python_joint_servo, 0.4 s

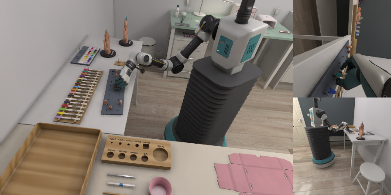R joints 29 13 97 35 -64 -86, 650 -259 803, 71 -26 -65, 34 94 0, 15, tips 15 25 124, 15 68 125, 6 43 74, -10 40 66, -21 40 59. Torso joints 247. Base. Camera 1004 558 1516, -44 -60 -66, -85 53 8
arm.servo_j([0.506, 0.220, 1.694, 0.616, -1.119, -1.495])
arm.gripper.move(0.015)
arm.move_thumb(0.015, 0.025, 0.124)
arm.move_index(0.015, 0.068, 0.125)
arm.move_middle(0.006, 0.043, 0.074)
arm.move_ring(-0.010, 0.040, 0.066)
arm.move_little(-0.021, 0.040, 0.059)
torso.move(0.247)
base.move(0.000, 0.000, 0.000)

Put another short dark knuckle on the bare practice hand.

arm.servo_j([0.566, 0.206, 1.694, 0.563, -1.235, -1.367])
arm.move_thumb(0.015, 0.026, 0.124)
arm.move_middle(0.006, 0.043, 0.075)
